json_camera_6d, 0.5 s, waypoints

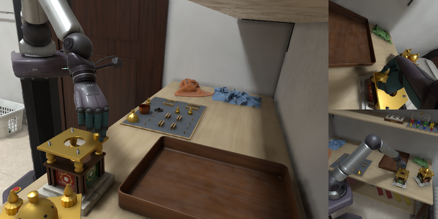R -176 63 629, -9 93 36, 54 35 -77, 17, tips 15 25 124, 15 68 126, 7 45 71, -10 40 65, -21 40 59. Camera 472, 8 -93 -37
{"arm": {"position": [-0.176, 0.063, 0.629], "rotation": [0.838, -0.129, 0.530, 0.538, 0.349, -0.767], "gripper": 0.017, "thumb": [0.015, 0.025, 0.124], "index": [0.015, 0.068, 0.126], "middle": [0.007, 0.045, 0.071], "ring": [-0.010, 0.040, 0.065], "little": [-0.021, 0.040, 0.059]}}

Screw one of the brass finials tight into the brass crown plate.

{"arm": {"position": [-0.177, 0.064, 0.629], "rotation": [0.839, -0.131, 0.528, 0.538, 0.347, -0.768], "gripper": 0.000, "thumb": [0.016, 0.036, 0.122], "index": [0.017, 0.049, 0.122], "middle": [0.007, 0.044, 0.071], "ring": [-0.010, 0.040, 0.063], "little": [-0.021, 0.039, 0.057]}}
